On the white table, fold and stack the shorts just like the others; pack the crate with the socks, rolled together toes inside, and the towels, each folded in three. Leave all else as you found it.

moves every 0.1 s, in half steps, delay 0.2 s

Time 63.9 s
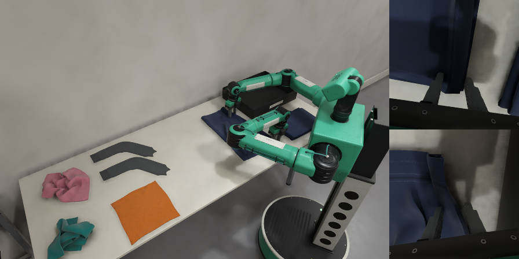C541 R552796627500600499574500567038e643737649 L614798557500600500586500552038e545730497

hold
R500498496502500500495 L500500496502500500495
R498498494502500500490 L498502496502500500491
R496498494 L496502494500500500500
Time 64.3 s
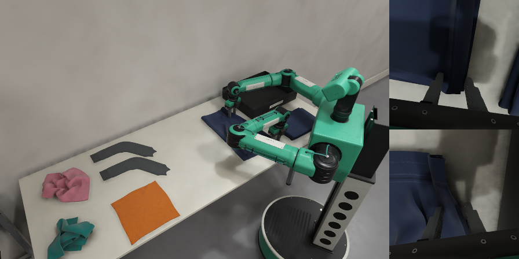C541 R551796627500600500574500567038e643737649 L613797557500600500586500552038e545730497

R498498496500500500494 L496500496500500500493
R498498496 L496498496
R498498494500500500496 L496498496500500500496
R498498494 L496498494
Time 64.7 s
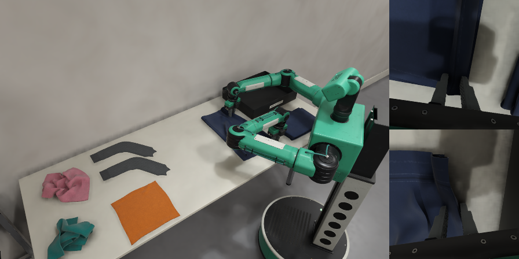C541 R551796627500600500574500567022e642737648 L613798556500600500586500552022e544730496

R498498494500500500494 L496498494500500500495
R496498496 L496498496
R496496496500500500497 L496498496500500500496
R498496494 L496498496
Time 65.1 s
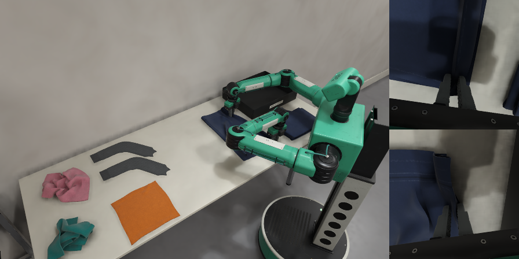C541 R550796626500600500574500567012e641737648 L612798556500600500586500552013e543730495

R498498494500500502497 L496498494500500500497
R498498494
R496498496 L496500496
R496498494 L496500496
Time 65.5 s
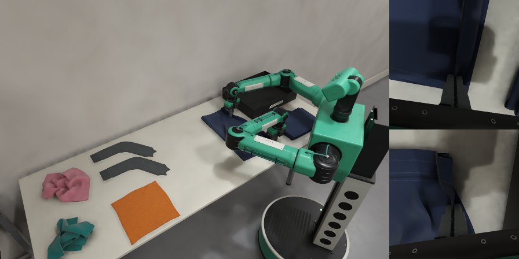C541 R549796625500600500574500567003e641737648 L611798555500600500586500552002e543730494

R496498494 L496500494
L498498496
hold
L500498498
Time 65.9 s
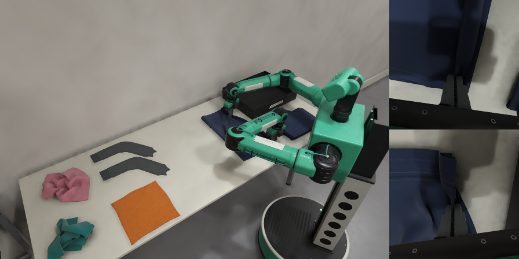C541 R548796625500600500574501567003e640737647 L610798555500600500586500552002e542730493

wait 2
R500492498 L500492498
R500486498 L500484498
R500478498 L500472496
R500474496 L500462496e496474494
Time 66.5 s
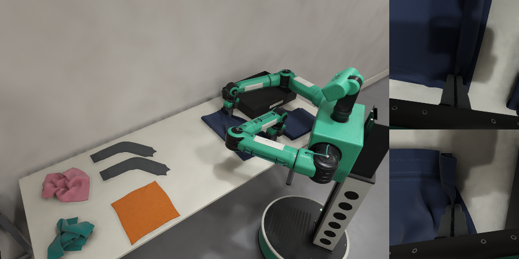C541 R548795625499600500574501567003e640737647 L610796555500600500586500552002e542730493

R498466496 L498452496
R496460494 L496444494
R494454494 L491438491
R492452494 L489432489
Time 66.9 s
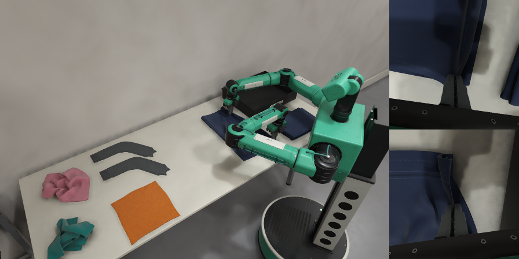C541 R548789624499600500574501567003e639734647 L609787554500600500586500552002e542724492

R489450491 L485430487
R487450489 L483432487
R485454487 L477434485
R481454489 L475434482
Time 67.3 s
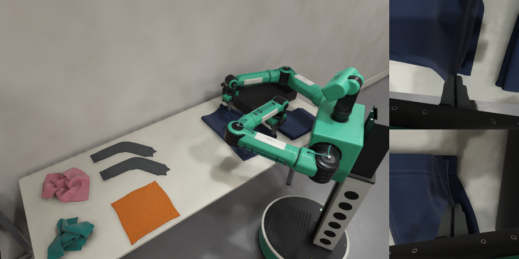C541 R546780623500600500574501567003e638731647 L606775553500600500586500552002e541718489

R479454487 L473436480
R479454485 L469438480
R477458483 L465440478
R473460482 L463442476e491472455
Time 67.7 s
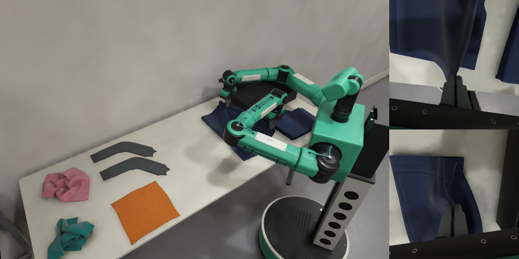C541 R542771621500600500574501567003e634727644 L601762550500600500586500552002e539711482

R471460482 L462446474
R471462482 L460448473
R469466480 L458450471
R467466478 L454452471
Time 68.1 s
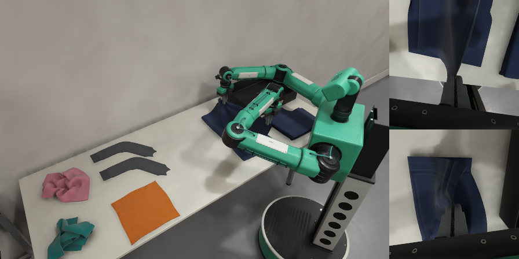C541 R536763618500600500574501567003e628723640 L593750545500600500586500552002e537705473

R465466478 L452456469
R465470478 L450458467
R463474476 L448462467e496484444
R461474476 L446464467e502468438
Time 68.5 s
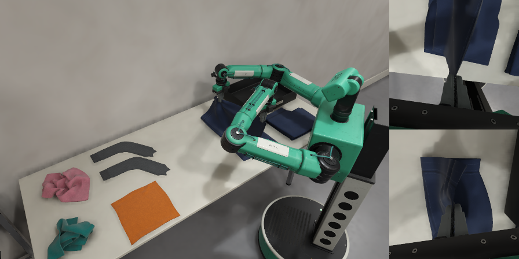C541 R528756613500600500574500567003e619719633 L581740539500600500586500552002e535702460

R461476476 L446468467e502474438
R461480476 L446472467e499492448
R459484475 L444476464e499498448
R457484475 L440478464e508480442
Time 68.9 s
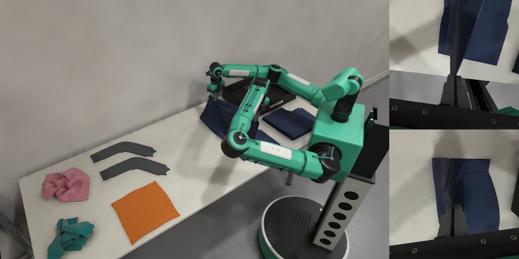C541 R520751608500600500574500567003e611716624 L570733532500600500586500552002e536698448

R458486473 L440482462e508484444
R462488474 L442484464
R465494478 L450490469
R471498484 L459494475
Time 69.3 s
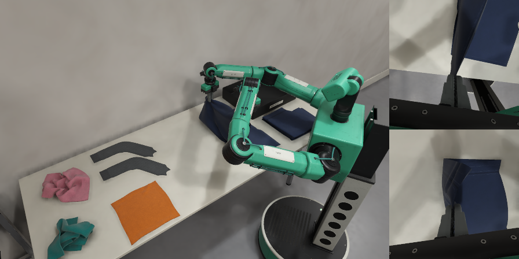C541 R511749603500600500574500567003e602713613 L557730525500600500586500552002e537695437

R479498487 L471496482
R489496491 L481498487
R496496496 L492498494
R502498500500500500500 L500498498
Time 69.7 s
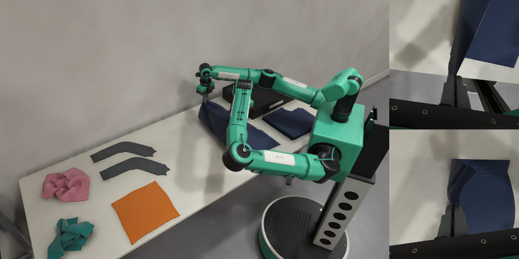C541 R505749600500600500574500567003e597713605 L549729520500600500586500552002e536697432

hold
hold
hold
hold
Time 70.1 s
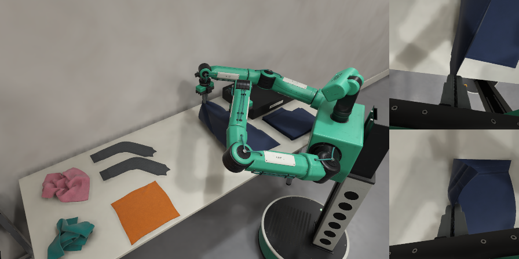C541 R505749600500600500574500567003e597713604 L549729520500600500586500552002e536698431

L504498502
R506498502
L504498502
hold
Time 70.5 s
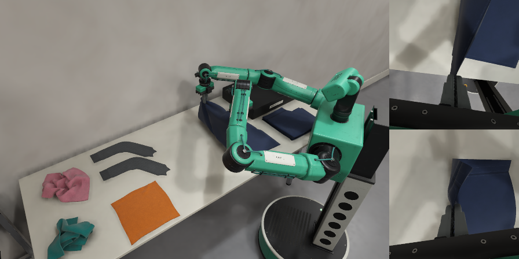C541 R505749600500600500574500567003e597713604 L549729520500600500586500552002e536697432

hold
hold
hold
hold
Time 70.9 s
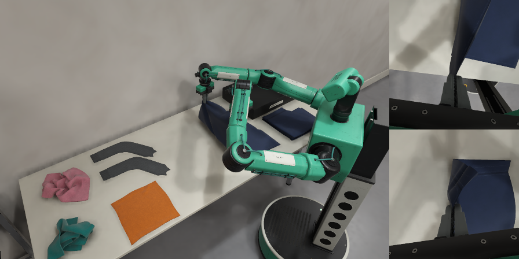C541 R505749600500600500574500567003e597713605 L549729521500600500586500552002e536697432

hold
hold
hold
hold
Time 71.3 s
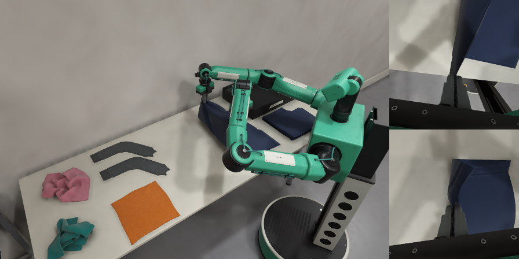C541 R505749600500600500574500567003e597713605 L549729521500600500586500552002e536697432

hold
hold
hold
hold
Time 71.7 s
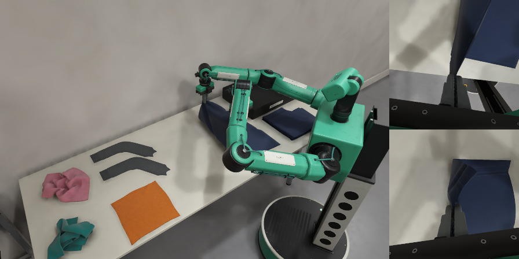C541 R505749600500600500574500567003e597713605 L549729521500600500586500552002e536697432

hold
hold
hold
hold
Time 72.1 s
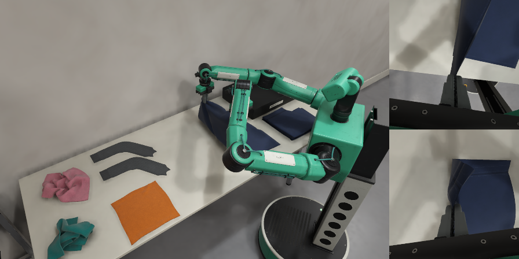C541 R505749600500600500574500567003e597713605 L549729521500600500586500552002e536697432

hold
hold
hold
hold
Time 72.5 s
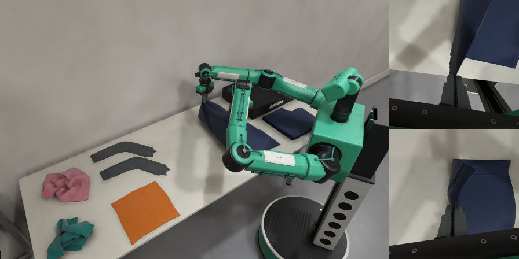C541 R505749600500600500574500567003e597713605 L549729521500600500586500552002e536697432

hold
hold
hold
hold
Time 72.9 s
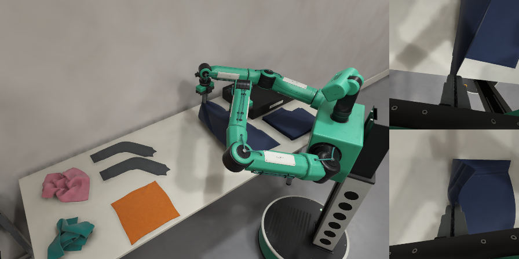C541 R505749600500600500574500567003e597713605 L549729521500600500586500552002e536697432

hold
hold
hold
hold
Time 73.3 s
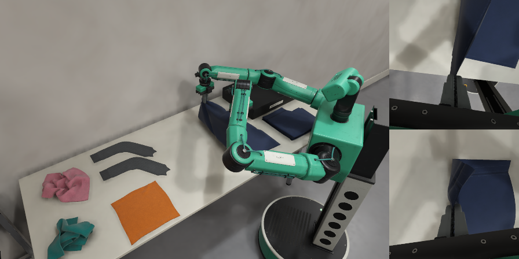C541 R505749600500600500574500567003e597713605 L549729521500600500586500552002e536697432

hold
hold
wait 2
R506504500 L508506503
R508510501 L512514505
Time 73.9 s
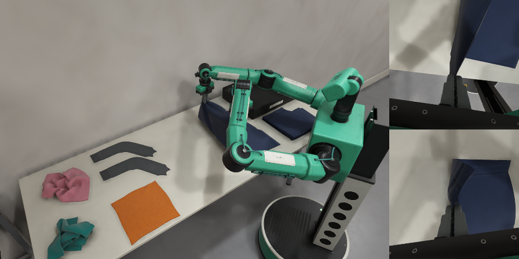C541 R505749600500600500574500567003e597713605 L549729521500600500586500552002e536697432

R512508505 L518520507
R517502509 L521520511
R525500512 L529520516
R531500514 L539520521
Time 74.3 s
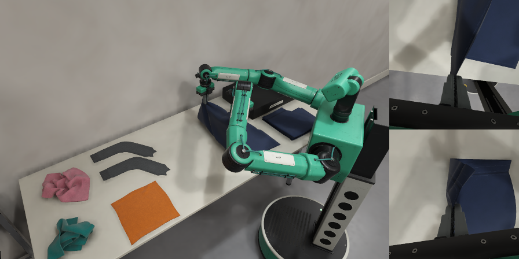C541 R506750601500600500574500567003e599714608 L551733522500600500586500552002e536699433

R537502518 L548518527e498496532
R541502521 L554512531
R543506523 L556510532
R543506523 L556512532
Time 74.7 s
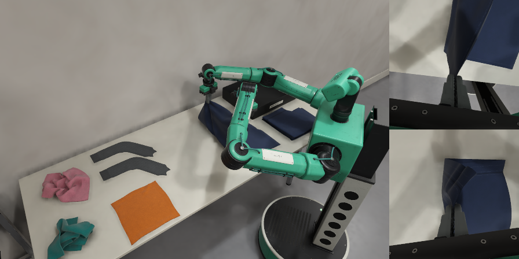C541 R512751604500600500574500567003e605715617 L559737526500600500586500552002e536698440

R541510521500500502500 L554516530500500502500
R539512519498500504500 L552518529498500504500
R539514519496500506500 L552518529498500504500
R539514521496500506500 L552520527496500506500
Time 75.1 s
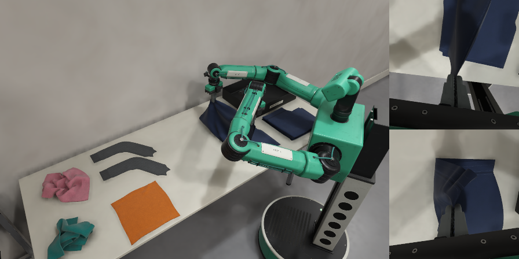C541 R519753608499600500574501567003e611717625 L569740532499600500586501552002e536697447

R539516519494500508500 L550524525496500508500
R537518516494500508500 L549526525496500508500e514488559
R535520516493500510500 L547528525494500508500
R533520516493500512500 L547530525493500510500
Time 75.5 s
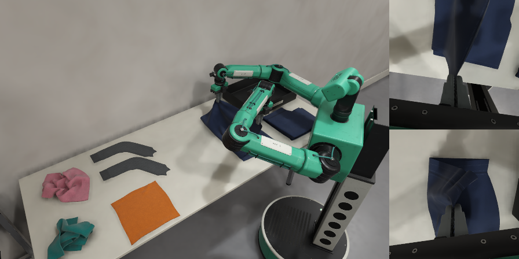C541 R527757612494600497574506567003e620720634 L579744538495600496585506552002e538695459

R533522516491500511500 L545532523493500512500
R531526514491500511500 L543534523493500512500
R529526514491500513500 L539536521493500512500
R527526512491500513500 L537538518491500511500
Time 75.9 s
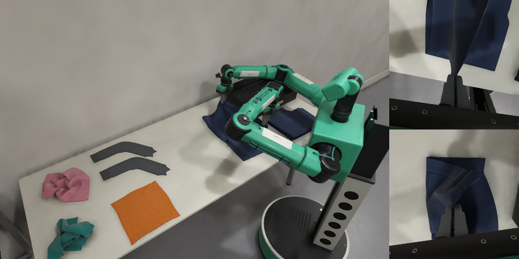C541 R534762616487599491573516567003e631725643 L589751544488599492585515551002e542692473

R525528512491500513500 L537540516491500511500
R525530510491500513500 L535542516493500512500
R523532510491500513500e545522519 L533544516493500512500
R522530507491500513500 L531544514493500512500
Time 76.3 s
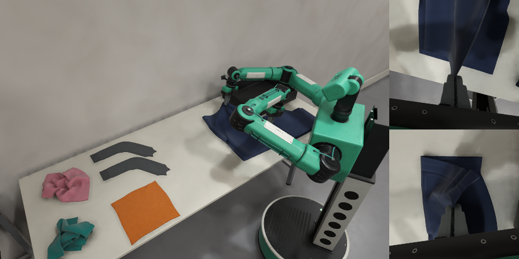C541 R540769620476596484571528565003e645733650 L597761549478596485583527550002e549693491

R520532507491500511500 L527546514493500512500
R518534507493500512500 L525548512493500512500
R516536507493500512500 L523550510493500510500
R516536505493500510500 L521550509493500510500e531518546
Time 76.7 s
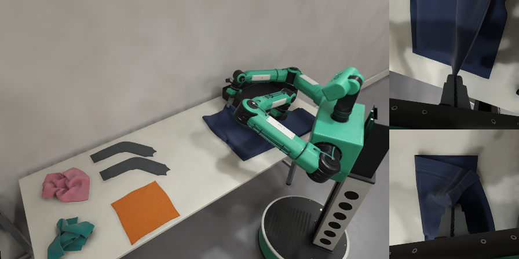C541 R544775622469593479568537563003e652736653 L603769552471594480580535548002e554695500

R512536503494500508500 L517550509496502508500
R510536501496500508500 L516552507496502508500
R508538501496500508500 L514552505498500506500
R508534501 L510548503498500504500
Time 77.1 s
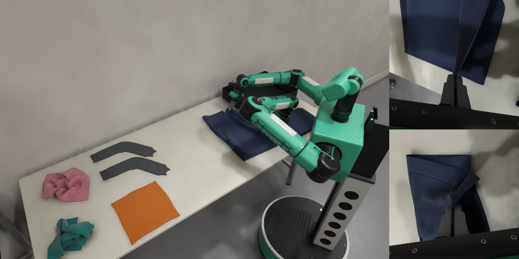C541 R547785624462589474565546561003e661742654 L607781555464590475577544546002e562700512

R506530500498500504500 L508542503498500502500
R502526498 L504536500500500502500
R502518498 L504526500
R502512498 L502516498
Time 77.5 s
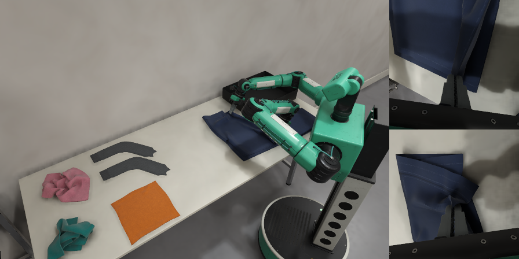C541 R548791624459587472563549560003e663745655 L609790556462588473576547545002e565705516

R502508498
L502502498
hold
hold
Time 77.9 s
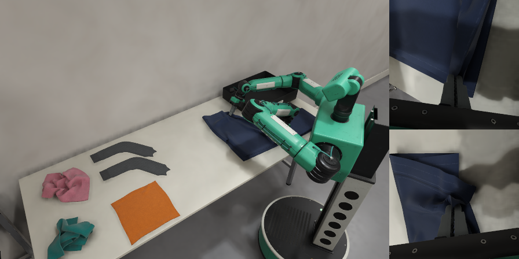C541 R548794624459587472563549560003e663746654 L609795556461588474576547545002e566707518

hold
hold
L498498496
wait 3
R498500498 L506498496
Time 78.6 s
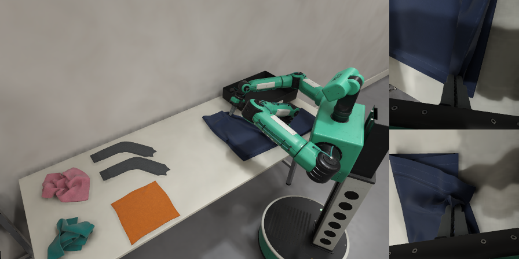C541 R548794624459587472563549560003e663746654 L609795556461588474576547545002e565707518

R496500500 L510498495
R496498500 L512500495
R496498500 L510500497
L508498497
